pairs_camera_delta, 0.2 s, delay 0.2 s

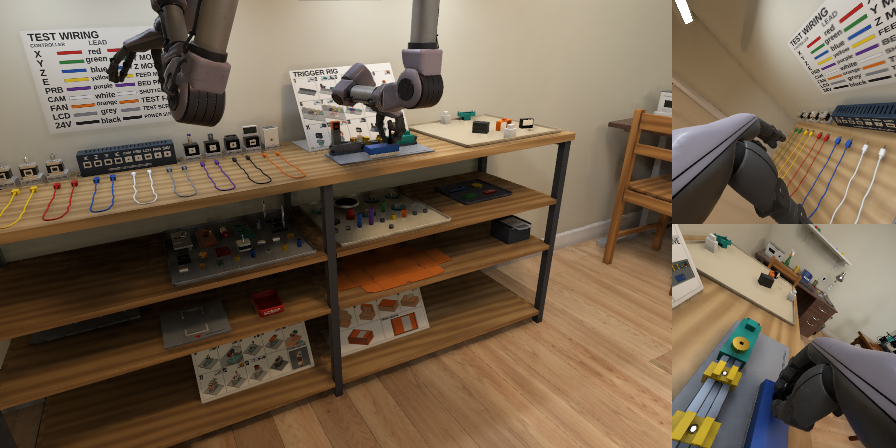R 175 -278 1460, 5 92 40, 99 -9 9, 13, tips 15 33 124, 22 60 126, 5 60 125, -11 41 61, -27 39 55. L -491 -357 1131, -21 91 35, 98 21 3, 96, tips 15 12 123, 26 -105 124, 5 -106 125, -16 -106 122, -40 -102 103. Base. Camera 1236, -5 -92 -39

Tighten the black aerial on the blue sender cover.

R: position x=-1 y=-3 z=-2 rotation rx=-1.9 ry=-31.4 rz=-13.6 grip=+4 thumb thumb_x=+0 thumb_y=-2 thumb_z=+0 index index_x=+0 index_y=+2 index_z=+0 middle middle_x=+0 middle_y=+2 middle_z=+0 ring ring_x=+0 ring_y=+0 ring_z=+1 little little_x=+0 little_y=+0 little_z=+0 | L: position x=+0 y=+0 z=+0 | base forward=+0 left=+0 turn_left=+0.0
